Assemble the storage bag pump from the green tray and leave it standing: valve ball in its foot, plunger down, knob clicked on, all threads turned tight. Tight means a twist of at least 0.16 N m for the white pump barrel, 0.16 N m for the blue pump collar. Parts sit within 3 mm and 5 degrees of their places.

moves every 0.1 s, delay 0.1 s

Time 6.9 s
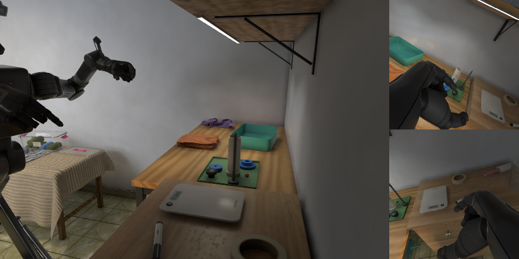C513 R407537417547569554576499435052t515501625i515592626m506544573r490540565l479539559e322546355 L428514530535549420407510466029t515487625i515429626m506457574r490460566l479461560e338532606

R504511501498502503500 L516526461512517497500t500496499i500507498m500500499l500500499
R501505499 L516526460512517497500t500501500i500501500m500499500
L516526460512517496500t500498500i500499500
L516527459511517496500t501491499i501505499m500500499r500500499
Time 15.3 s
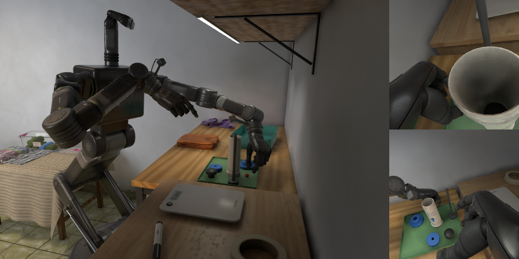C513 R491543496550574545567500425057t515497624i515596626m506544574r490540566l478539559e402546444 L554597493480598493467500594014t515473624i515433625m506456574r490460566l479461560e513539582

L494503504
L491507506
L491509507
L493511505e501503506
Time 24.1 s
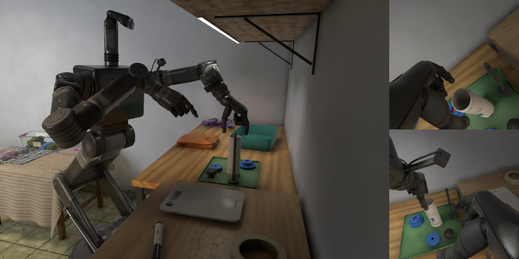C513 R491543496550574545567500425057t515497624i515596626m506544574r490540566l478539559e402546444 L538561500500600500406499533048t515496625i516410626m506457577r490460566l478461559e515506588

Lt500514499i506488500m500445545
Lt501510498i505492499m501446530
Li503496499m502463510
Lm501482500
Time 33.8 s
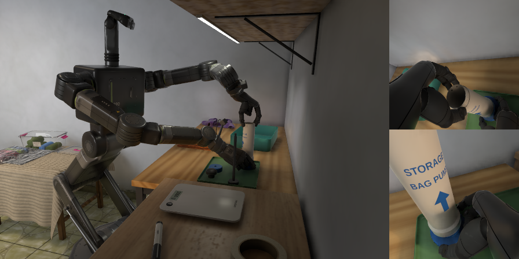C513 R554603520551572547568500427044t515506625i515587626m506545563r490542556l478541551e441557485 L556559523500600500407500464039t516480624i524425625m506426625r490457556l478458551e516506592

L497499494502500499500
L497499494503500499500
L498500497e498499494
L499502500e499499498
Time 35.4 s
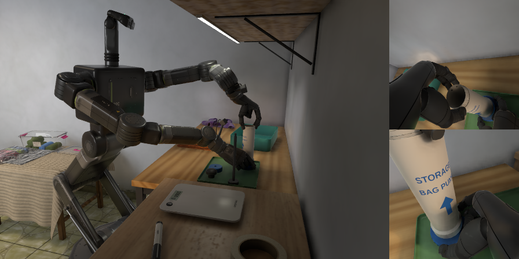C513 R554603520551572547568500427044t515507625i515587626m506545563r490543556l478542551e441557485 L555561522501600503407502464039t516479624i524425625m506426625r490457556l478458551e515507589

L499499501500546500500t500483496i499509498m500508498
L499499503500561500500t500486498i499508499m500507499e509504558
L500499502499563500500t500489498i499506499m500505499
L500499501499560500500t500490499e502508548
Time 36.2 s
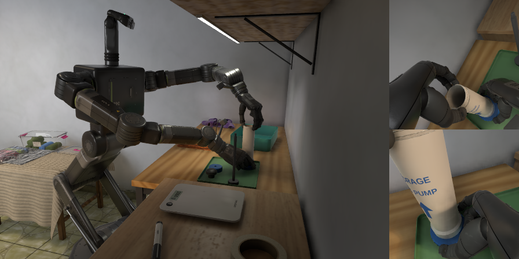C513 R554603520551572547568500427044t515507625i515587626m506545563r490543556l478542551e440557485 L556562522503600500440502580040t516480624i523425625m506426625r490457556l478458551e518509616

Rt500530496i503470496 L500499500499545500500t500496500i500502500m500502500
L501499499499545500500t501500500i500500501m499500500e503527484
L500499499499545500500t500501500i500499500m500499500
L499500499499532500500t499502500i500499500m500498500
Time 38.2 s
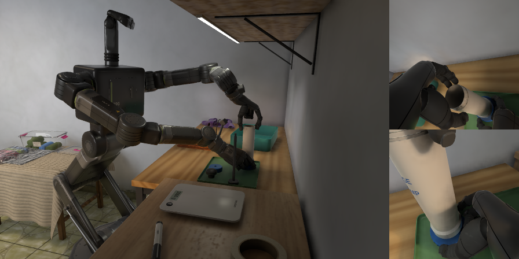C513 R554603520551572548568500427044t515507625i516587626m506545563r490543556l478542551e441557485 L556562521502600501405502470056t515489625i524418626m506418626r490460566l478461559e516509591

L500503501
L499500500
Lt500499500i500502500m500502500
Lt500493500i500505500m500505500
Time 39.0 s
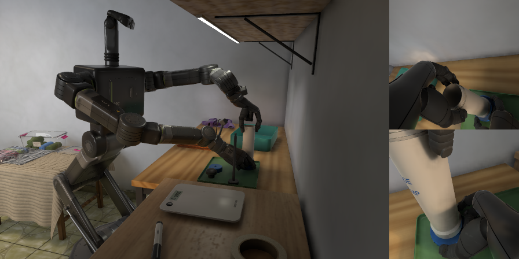C513 R554603520551572548568500427044t515507625i516587626m506545563r490543556l478542551e441557485 L556564521501600500407501464045t515483625i524424626m506423626r490460566l478461559e516511590

Lt502478495i499509498m500509497r500500497l501500498
Lt502469492i499512497m500512496
L499498500500502500500t502473494i499511498m500511497r500500497l501500497
L499498500500519500500i499512498m500513497r500500497
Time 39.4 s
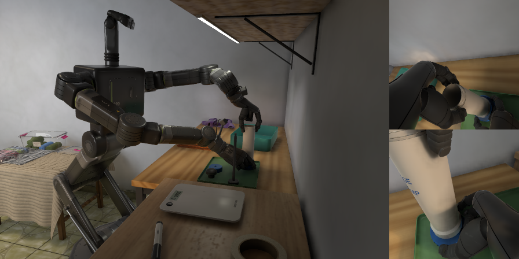C513 R554603520551572548568500427044t515507625i516587626m506545563r490543556l478542551e441557485 L556565521501600500407501464042t515481624i524425625m506424625r490460563l479461558e516511590

L499498500500541500500t502476495m500512497l501500498e507500537
L499498501500557500500t501479495i499510498m500511497r500500497l500500498
L499499501500562500500t501482496i499509498m500509497l500500498e505505551
L499499500499560500500t500484497i499508499m500508498r500499497l500500498
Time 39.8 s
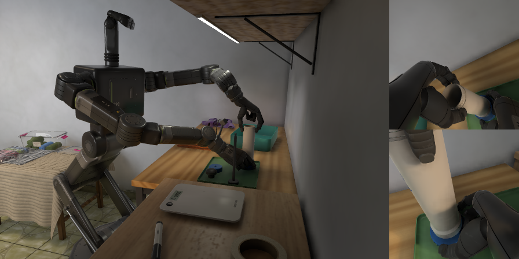C513 R554603520551572547568500427044t516507625i516587626m506545563r490543556l478542551e441557485 L556564522500600500401500517042t516481624i524425625m506424625r490460560l479460555e518511602

L498498499499556500500t500485497i499507499l500499498e500505533
L498498499499552500500m500507498r500499498l500499498
L499498499499549500500l500499498
L499499500499546500500r499499499
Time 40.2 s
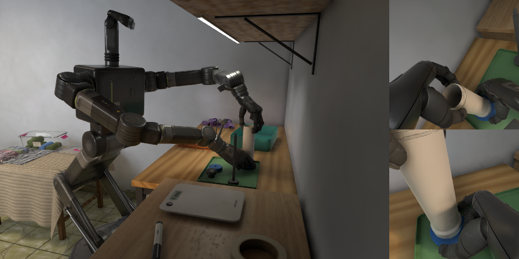C513 R554603520551572547568500427044t516507625i516587626m506545563r490543556l478542551e440557485 L556564521500600500437499578042t516482624i524425625m506424625r490459557l478459552e518513615

L499498500499546500500t500492499i500504499m500504499r500499500
L499498499499547500500t500501500i500501500m500501500r500500501l500500501e502524482
L499498499499546500500i500499500m500499500e501528471
L498499499499533500500t500501500i500498500m500498500
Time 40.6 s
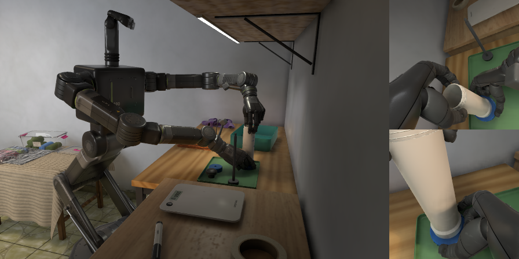C513 R554603520551572547568500427044t516507625i516587626m506545563r490543556l478542551e440557485 L556564521499600500493500600044t516484624i524425625m506424625r490459558l478459552e519520614

Lt499501500i500497500m500497500
L498499501501490499500t499502500i500497500m500497500e500506506
L499499501501468499500t499505500i500495500m500496500r500500502l500500502
L499499501500454499500t498505500r500501504l500500503
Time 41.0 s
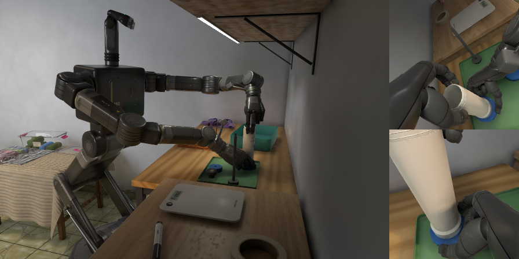C513 R554603520551572547568500427044t516507625i516587626m506545563r490543556l478542551e440557485 L556565521499600500504500600050t516486624i524422625m506421625r490459558l478459553e519526609

L499498500500451500500t499503500l500500503
L498498499500451500500t499500500l500500503e500495505
L498499498500448500500t500499500r500500502l501502503e500507493
L498500499500444500500r500500502l501502503
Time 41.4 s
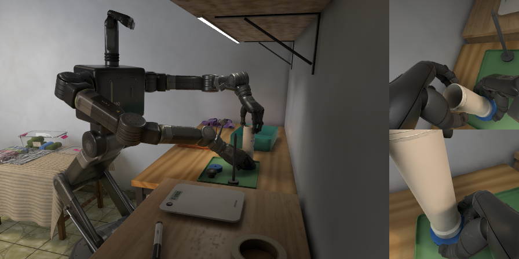C513 R554603520551572547568500427044t516507625i516587626m506545563r490543556l478542551e440557485 L556564522500600500444500583056t515489624i524418625m506418625r490460562l478459556e519524616

L498499499500439500500r500500502l501501503
L499498500500437500500t500499500i500501500r500500503
L498498499500436499500t500495500i500505500m500505500
L499499500501436500500
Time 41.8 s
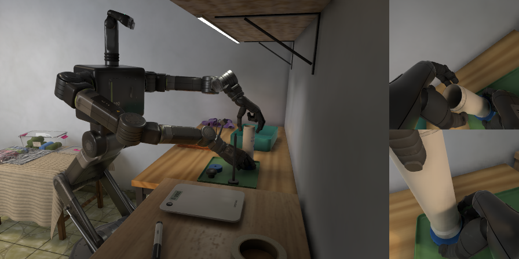C513 R554603520551572547568500427044t516507625i516587626m506545563r490543556l478542551e440557485 L556564522499600499402500519055t515488625i524419625m506418625r490460565l479461560e519526607

L498499500501450500500t500495500i500505500m500505500
Lt500496500i500505500m500505500
L498499501501505500500t500496500m500501500e501497503
L499500501501535500500t500499500i499500500
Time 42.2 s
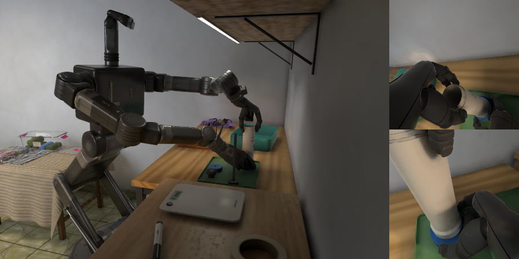C513 R554603520551572548568500427044t516507625i516587626m506545563r490543556l478542551e441557485 L556564521501600499406500466045t515484625i524425625m506424625r490460566l479461560e517526591

L498500501501555500500t501486497i499506499m500506498r500500498l500500498
L498500501501563500500t501475494i498512498m500512497r500500497e505503552
L498499500500563500500t501471492i499514497m500514496l501500497
L499499500500560500500t501473493i499515497m500515496r500500497e500502537
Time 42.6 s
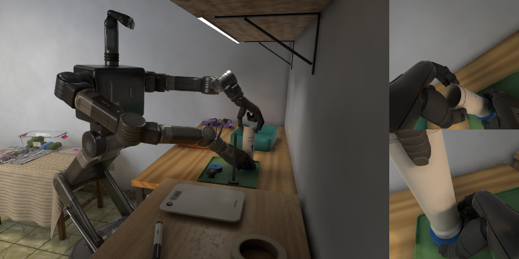C513 R554603520551572547568500427044t516507625i516587626m506545563r490543556l478542551e441557485 L556565522500600500405500532042t516481624i524425625m506424625r490460564l479461558e519526605

L499499500499557500500t500476494i499514497m500513496r500500497l501499497
L500499500499554500500t500479495i498512498m500512497e499502514
L499499499499552501500t499482497i498509499m500509498r500500498l500500498
L500499500499552500500t500492499i499504499m500504499r499500500l500501500
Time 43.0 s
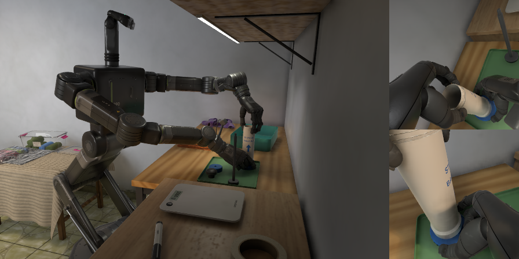C513 R554603520551572547568500427044t516507625i516587626m506545563r490543556l478542551e441557485 L556565522500600501451500587042t516482624i524426625m506425625r491460561l479460555e519527616

L499499499499552500500t501500500i501500500m500499500r500500501l500500501
L499499499499545500500t500501500i501499500r500500502l500500502
L498499499499527501500i500498500m500498500
L498499500500504500500t499501500i500498500m500498500
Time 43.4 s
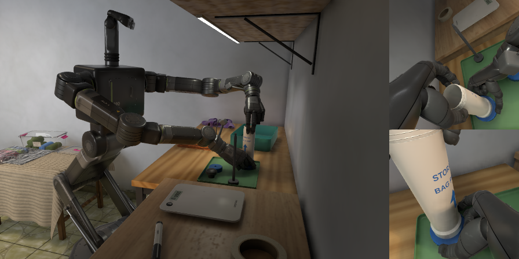C513 R554603520551572547568500427044t516507625i516587626m506545563r490543556l478542551e441557485 L556565521500600500511500599045t517484625i525424625m506424625r491460562l479460556e519529609

L499499501500478500500t499504500i500495500m500495500
L499499500500460500500t498505500i500495500r500500502l500500501e500494526
L499499500500451500500l500500502
L498498499500450500500t499501500i499498500r500500502e499495514
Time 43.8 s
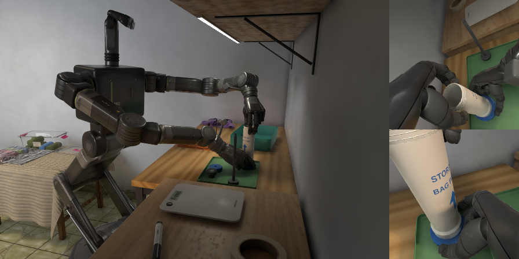C513 R554603520551572547568500427044t516507625i516587626m506545563r490543556l478542551e440557485 L556565522500600500489500599053t516487625i525420625m506419625r491460563l479460557e519529613

L497498498500448500500r500500502e499511498
L498498499500443500500l500500501e499516486
L499499499500438500500
L499498499500436499500
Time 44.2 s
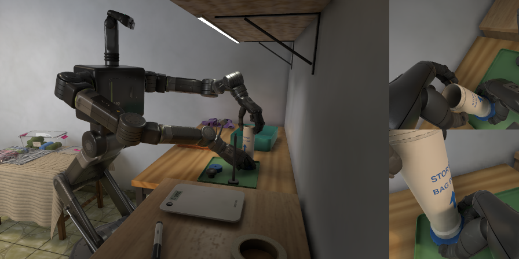C513 R554603520551572547568500427044t516507625i516587626m506545563r490543556l478542551e440557485 L556565522499600500422499562055t515488625i524418625m506419625r491460565l479460559e518530614

L498498499500435499500t500495500i500504500m500504500
L498498499501436500500i500505500m500505500
L498499500501444500500t500495500i500505500e492495447
L498499500501466500500t500496500i500505500m500505500
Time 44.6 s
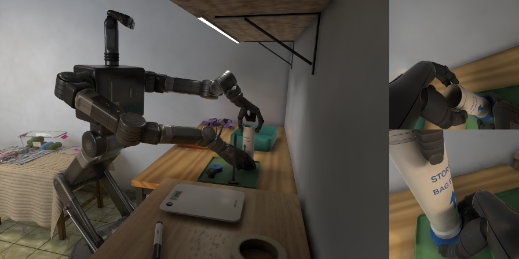C513 R554603520551572547568500427044t516507625i516587626m506545563r490543556l478542551e440557485 L556565521500600499401500484048t515485625i524422625m506422625r491460566l478460559e518531598

Lt500496500i500504500m501500500
Lt500498500i500501500m500501500
Lt501485497i499506499m500507498r499499499l500500499
L498499500501501500500t502474493i499512497m499513496r500500497l501500497
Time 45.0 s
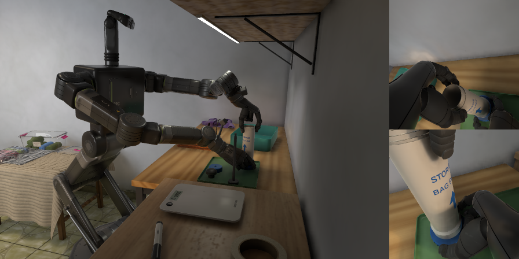C513 R554603520551572547568500427044t515507625i516587626m506545563r490543556l478542551e441557485 L556565522500600499406500465045t515483625i524424626m507423625r491460566l478460559e516529590

L499499499501518500500t502472493i498514497m499514496
L499499500501541500500t502474493i499514497m499515496r500500497
L499499501500558500500t501477495i498513498m500513497r500500497l500500498
L498499502500563500500t501479495i499512498m500512497l500500498e505503552
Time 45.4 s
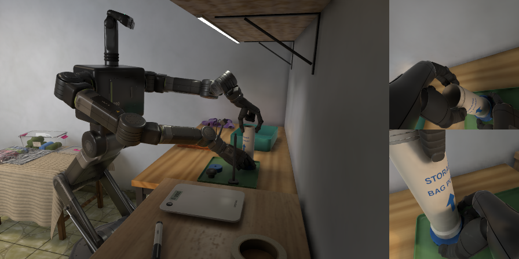C513 R554603520551572548568500427044t516507625i516587626m506545563r490543556l478542551e441557485 L556565521500600501400500496041t516481624i524425625m505424625r490460562l479460556e517530595

L498499501500563500500t500481496i499510499m500510498r500500497l500500498
L499499500500562500500t500483497i499509499m500508498r500500497l500499498e500500536
L499499499499559500500t499485497i499508499l500499498
L500499500499556500500t499487498i499507499r500499498l500499498
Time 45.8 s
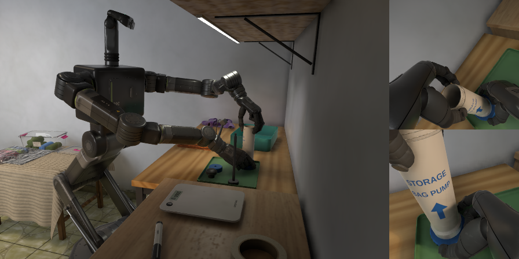C513 R554603520551572547568500427044t516507625i516587626m506545563r490543556l478542551e440557485 L556565521500600501428499570042t516482624i524425626m506424625r491460559l479460554e518531612

L499499500499555500500t499492499i499504499m500504499
L499499500499553500500t500498500i500501500m500501500r500500501l500500501
L499499499499552501500t500500499i500499500m500499500
L499499499499536501500t500501500i500498500m500498500
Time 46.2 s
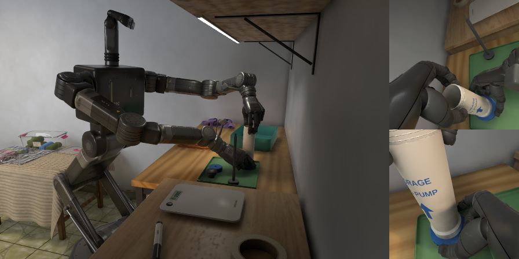C513 R554603520551572547568500427044t516507625i516587626m506545563r490543556l478542551e441557485 L556565522501600501491499600044t517483625i524425626m506424625r491460558l478459553e518532612

L498499499499516500500t499501500i500498500m500497500e500497489
L499498500500487499500t499502500i500497500m500497500
L499498501500465500500t499505500i500494500m500495500r500500502l500500501
L498498501500452500500t499504500i500495500m500497500l500500502
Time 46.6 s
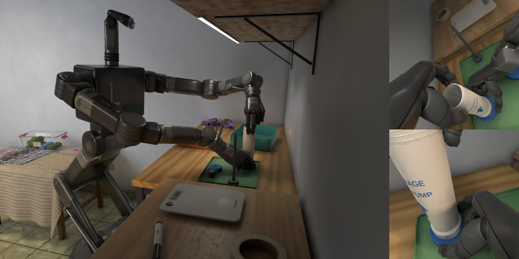C513 R554603520551572547568500427044t516507625i516587626m506545563r490543556l478542551e440557485 L556565522501600500501500600049t517485625i524422626m506421625r491460559l478459554e518532608

L497499500499449500500i500497500l500500503
L498498498499448500500t499500500r500500502l500500502
L498499498500446500500m501500500l500500502
L499498499500444500500r500500502l500500502
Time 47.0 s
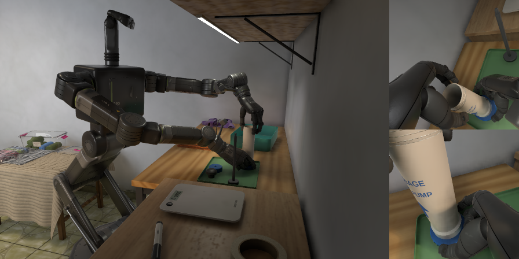C513 R554603520551572547568500427044t516507625i516587626m506545563r490543556l478542551e440557485 L556565522500600500439500580056t516489625i524418626m506419625r491460562l478459556e518530615

L499498499500441500500r500500502
L499498499500438500500t500498500i500502500m500502500r499500504l501501502
L499499499501436500500t500495500i500505500m500505500
L498499499501437500500
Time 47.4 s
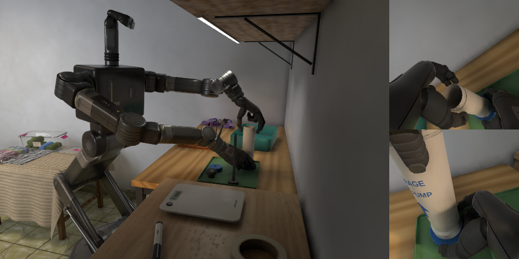C513 R554603520551572547568500427044t516507625i516587626m506545563r490543556l478542551e440557485 L556565522500600500401500515054t515488625i524419626m506419625r490460565l478460559e519529605

L498498500501455500500t500495500i500505500m500505500e493496456
Lt500496500i500505500m500505500
L499499501501512500500t500496500m500501500
L498500501501540500500t501491498i499504499m500504498r500500499
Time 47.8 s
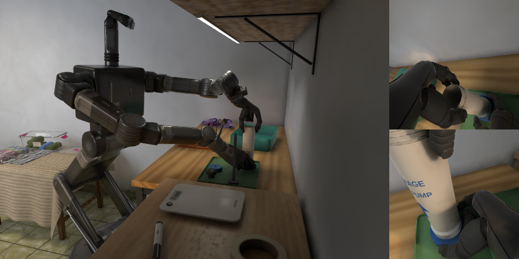C513 R554603520551572548568500427044t516507625i516587626m506545563r490543556l478542551e441557485 L556565521500600500406500466045t515484625i524425626m507424626r490460566l479460559e517528590

L498500501500557500500t501478495i499509498m499509497r500500497l500500498e507503551
L498499501500563500500t501472493i498513497m499513496
L498499501500564500500t500475494r500500497l501500497
L498499500500563500500m500513497r500500497e500502536
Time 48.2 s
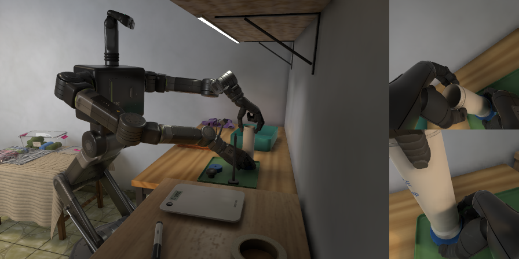C513 R554603520551572547568500427044t516507625i516587626m506545563r490543556l478542551e440557485 L556565522500600501407500536042t516481624i524425625m506424625r490460564l478460557e519529605

L499499500499559500500t500478495l501499498
L500499500499555500500t499479495i499512498m501511497r500500497l500500498
L500499500499553500500t499486497i500507499m500507498r500500499
L500499500499553500500t500496500i500501500m500502500r500500501l500501501
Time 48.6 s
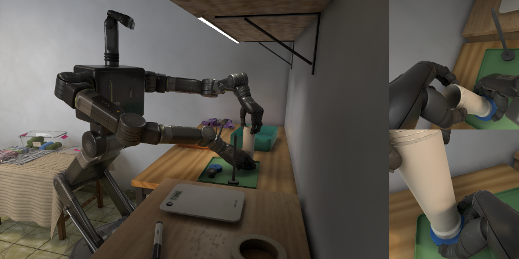C513 R554603520551572547568500427044t516507625i516587626m506545563r490543556l478542551e441557485 L556565522501600501457499590042t516482624i524426625m506425625r490460561l479460555e518530615

L499499499499552501500t501500500i500499500m499499500e500501473
L498499499499539501500t500501500i499498500m500498500
Lt499501500i499498500m500498500
L498499500500489500500t499502500i500497500m500497500
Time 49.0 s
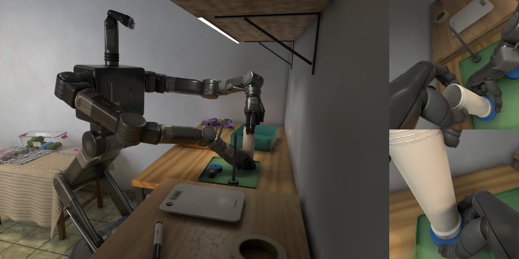C513 R554603520551572547568500427044t516507625i516587626m506545563r490543556l478542551e440557485 L556565522500600500513500599046t518484624i524423625m505423625r490461562l479461556e518531608

L499498500500466500500t499505500i500495500m500495500r500500501l500500501
L499498500500452500500t498505500m500496500r500500502l500500502
L498499499500449500500t499503500e500498515
L498499499500449500500m501499500r500500502e499506504
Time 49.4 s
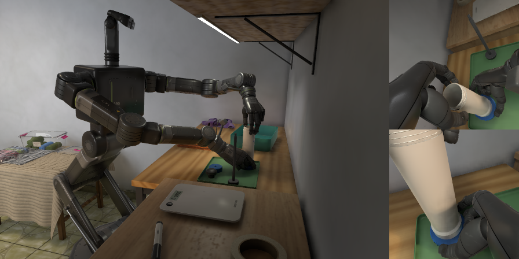C513 R554603520551572547568500427044t516507625i516587626m506545563r490543556l478542551e440557485 L556565522500600500471500596055t516489624i523419625m506418625r490461563l478461557e518531613

L498499499500447500500l501500502
L499498499500444500500r500499502
L499498499500441499500
L499498499500438499500t499499500i500501500m500501500
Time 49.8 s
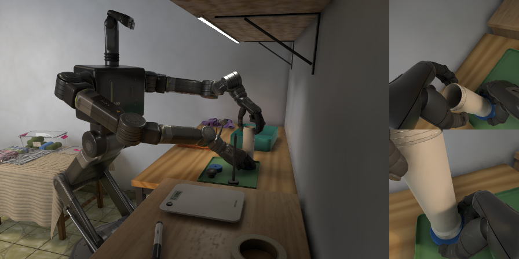C513 R554603520551572547568500427044t516507625i516587626m506545563r490543556l478542551e440557485 L556565522500600501421499562056t516489624i523418625m506418625r490460565l479461559e518532612

L499498499500437500500t499495500i500505500m500505500
L498498499501437500500e492496443
L498499500501453500500t500495500i500505500m500505500
Lt500496500i500505500m500505500
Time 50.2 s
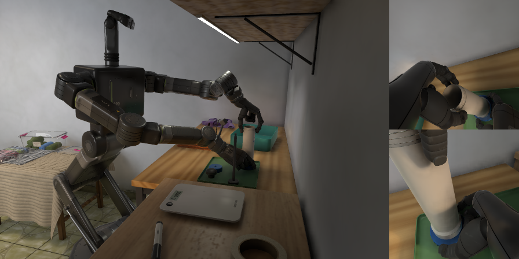C513 R554603520551572547568500427044t516507625i516587626m506545563r490543556l478542551e440557485 L556565521500600499403500476048t515485625i523423625m506422625r490460566l479461560e517531595

L498499501501509500500t500496500m499500500
L498499501501538500500t501492499m500503499r500500499e507500534
L498500501501557500500t502479496i499509499m500509498r500500497l500500498
L499499501500563500500t502469492i499515497m500515496
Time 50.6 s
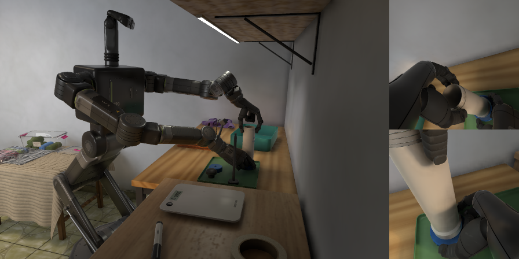C513 R554603520551572547568500427044t516507625i516587626m506545563r490543556l478542551e441557485 L556565521500600500400500494044t515483625i524424626m506424625r490460566l479461560e517531594

L499499500500563500500t501473493i499514497m500513496r500500497l501500497
L499499500500563500500i499515496m500514496r500500497e500500537
L498499500500560500500t500477495i498513498m500512497r500500497l501500498
L499499500499556500500t500479496i498511498m500511498r500500497l500500498
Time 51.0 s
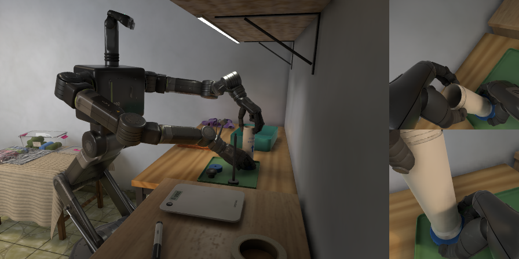C513 R554603520551572547568500427044t516507625i516587626m506545563r490543556l478542551e441557485 L556565522500600501421500561041t516481624i524426625m506425625r490460562l479461557e518532612

L499499499499554501500t500487498i499507499m500507499r500500499
L499499499499553501500t500497500i500502500m500502500r500500501l500500501
L499499499499552501500t500500499i501500500m500499500e501499473
L499499500499538500500t500501500i500498500m500498500
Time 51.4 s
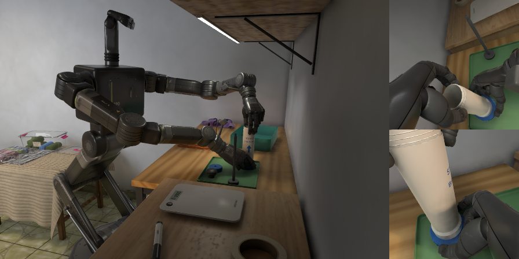C513 R554603520551572547568500427044t516507625i516587626m506545563r490543556l478542551e440557485 L556565522500600501490499599044t516483625i524425626m506425625r490460561l479461555e518533612

Lt500501500i500498500m500498500
L499498500500490499500t500501500i500497500m500497500
L499498500500466500500t499505500i500495500m500495500r500500501l500500501
L498499500500451500500t499504500r500500502l500500502
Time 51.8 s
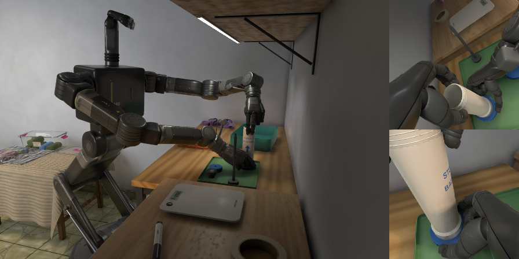C513 R554603520551572547568500427044t516507625i516587626m506545563r490543556l478542551e440557485 L556565522500600500510500600047t516485625i524423626m506422625r490460562l479461556e518532608

L498499500500448500500
L498498499500448500500t499500500r500500502l500500502
L498498498500448500500r500500502
L498498499499445500500
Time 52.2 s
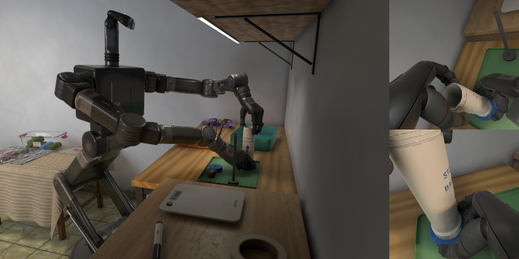C513 R554603520551572547568500427044t516507625i516587626m506545563r490543556l478542551e440557485 L556566522500600501441499580055t515488625i524419625m506418625r490460564l479461559e518531615

L499498499500441499500
L499498499500438499500t500499500i500501500m500501500l500500501
L499499499501436500500t500495500i500505500m500505500r500500501
L498499499501437500500
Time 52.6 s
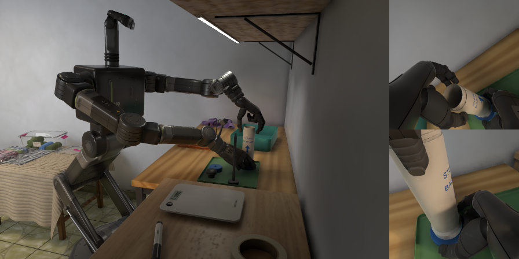C513 R554603520551572547568500427044t516507625i516587626m506545563r490543556l478542551e440557485 L556565522500600500401500516054t515488625i524419626m506419625r490460565l478461559e519530606

L498499500501453500500t500495500i500505500m500505500
L497498500501474500500t500496500i500505500m500505500
Lt500496500m500501500
Lt501492499i499504499m500504499r500499499l501500499
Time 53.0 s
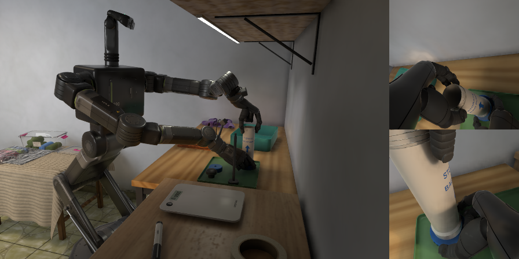C513 R554603520551572548568500427044t516507625i516587626m506545563r490543556l478542551e441557485 L556565521500600500407500464045t515484625i524425626m506424626r490460566l478461560e516530589

Lt502479496i498509498m500509497r500500497l500500497
L499499499500507500500t503473493i498513497m499513496l501500497
L499499499500528500500t502477495i498512498m499511497r500500497e506497526
L499499500500549500500i499513498m500512497r500500497l501499498
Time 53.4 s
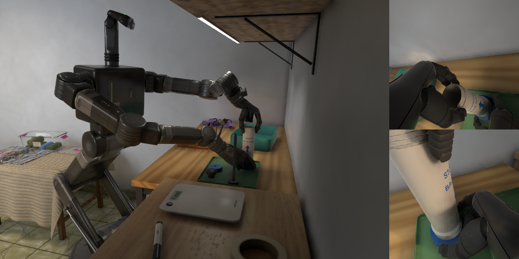C513 R554603520551572548568500427044t516507625i516587626m506545563r490543556l478542551e441557485 L556565521500600500405500469041t515481624i524425625m506424625r491460563l479461557e516530589

L499499501500561500500t501481496i499512498m500511498l500500498
L498499501500563500500t500482496i499511498m501509498r500500497l500500498
L498499500499563500500t500484497i499509499m500508498r500500497l500500498
L498499500499561500500t499486497i499508499m500507498l500499498e499500533
